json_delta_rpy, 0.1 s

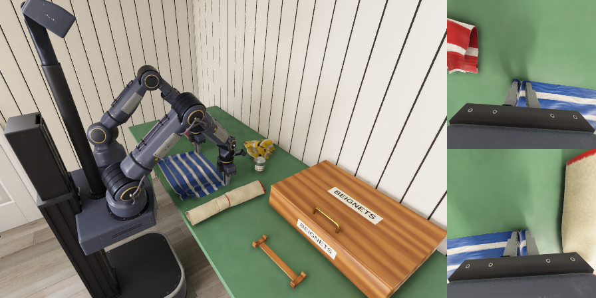R 510 -165 14, 0 0 -100, -9 -100 0, 16. L 513 153 14, 1 0 -100, 6 -100 0, 16. Base. Camera 22 -934 794, 44 71 -55, 85 -53 -1

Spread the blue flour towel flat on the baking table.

{"right": {"position": {"x": 0.1, "y": 1.7, "z": 0.0}, "grip": 0.11}, "left": {"position": {"x": -0.3, "y": -0.3, "z": 0.0}, "rotation": {"roll": 0.0, "pitch": -0.1, "yaw": 0.0}, "grip": 0.10}}
